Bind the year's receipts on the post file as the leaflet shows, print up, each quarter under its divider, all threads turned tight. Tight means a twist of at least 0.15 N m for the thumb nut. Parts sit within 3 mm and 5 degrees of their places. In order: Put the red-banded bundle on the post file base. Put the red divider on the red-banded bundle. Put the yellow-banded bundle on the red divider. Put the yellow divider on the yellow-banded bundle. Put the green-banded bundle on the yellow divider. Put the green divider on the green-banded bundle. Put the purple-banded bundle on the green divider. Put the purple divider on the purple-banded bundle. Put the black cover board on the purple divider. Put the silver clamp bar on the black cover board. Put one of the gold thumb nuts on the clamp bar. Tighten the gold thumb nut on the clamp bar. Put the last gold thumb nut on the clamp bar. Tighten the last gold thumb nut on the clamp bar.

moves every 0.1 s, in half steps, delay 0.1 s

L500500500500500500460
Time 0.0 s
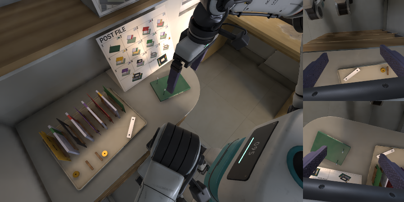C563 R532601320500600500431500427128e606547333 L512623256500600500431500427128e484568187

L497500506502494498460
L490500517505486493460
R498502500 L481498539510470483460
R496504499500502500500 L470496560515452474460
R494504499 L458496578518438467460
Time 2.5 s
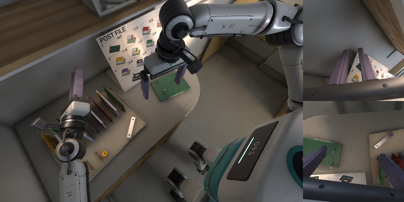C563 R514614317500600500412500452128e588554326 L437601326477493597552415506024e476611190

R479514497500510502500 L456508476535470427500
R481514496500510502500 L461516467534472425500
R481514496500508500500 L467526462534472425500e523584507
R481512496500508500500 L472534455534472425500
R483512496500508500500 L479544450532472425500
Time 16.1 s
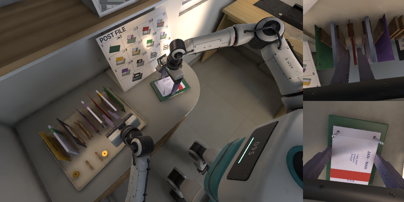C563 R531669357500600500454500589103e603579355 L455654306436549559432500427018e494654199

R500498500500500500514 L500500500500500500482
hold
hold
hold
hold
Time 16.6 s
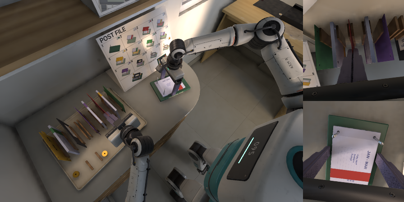C563 R531669357500600500455500589117e603579355 L455654306436549559432500427001e494654199

hold
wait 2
R500488500 L502488498
R500472500 L505472495
R500446500 L509448493
R500426500500498500500 L513426488e478472517
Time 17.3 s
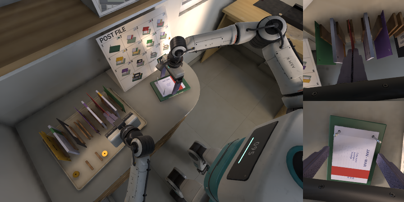C563 R531662357500600500454500589117e604576354 L456648305436549559432500427001e493652201

R495408493500492500500 L514410486e473462526
R490402483500484500500 L516402486e472460534
R482402474500476500500 L521412489503502494500
R479406466500470498500 L525428493508504487500
R475410463500464498500 L534454498517508476500
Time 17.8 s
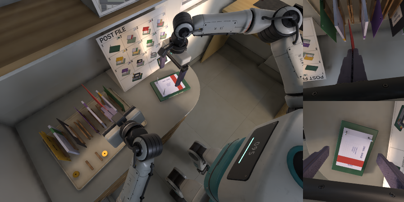C563 R528636352500600500439500580117e603567349 L462624302440550562431506428001e487643209

R473418461500462500500e473470463 L543478502523510463500
R472434457500460500500 L547494506528512456500
R470448454502456500511 L549504508530514454500
R467468450500452500500 L552510509532514451500
R465482446500448500500 L552514509532514451500
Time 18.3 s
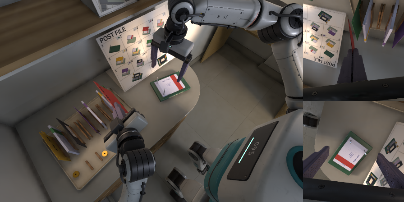C563 R520619339500600500413500549117e594562340 L475622303470550581435551444001e493651208

R462498442500444500500 L552518509530514454500
R460508439500442500500 L549518508530514454500
R460512439500442500500 L549518506532514451500
R460512441500442500500 L549518506532514451500
R464514444500446500500 L549518506530514452500
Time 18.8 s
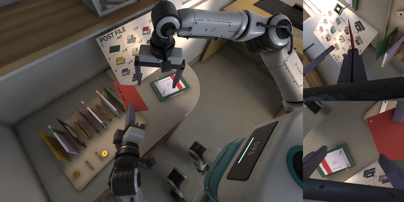C563 R509621323500600500400500496128e583565331 L489627305501530595462588472001e511668204

R467512452500452502500 L547518504530514454500
R477508465500466502500 L543514504529512458500
R485504478500480500500 L539512503525510462500
R493502491500492500500 L526508501516508472500
L514506500510506483500e535510507
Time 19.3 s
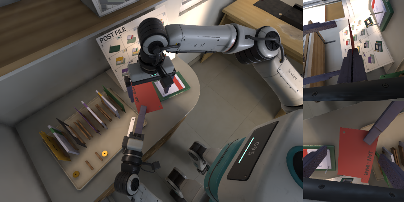C563 R504623314500600500405500468128e577568325 L500631306518503598497600498001e531677202

L508502501
L504500501502500498500
L500500500
hold
R500500500500500500489
R500508500
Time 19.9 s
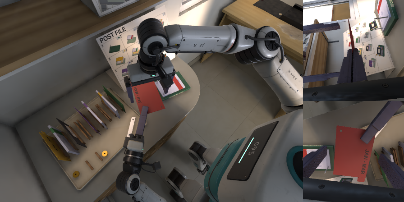C563 R504623315500600500405500468128e577568325 L501631306519500598500600500001e534678203

R500518500
R500532502
R502540502498498498500
R500532500e501506506
R500520500500500500500e502498502
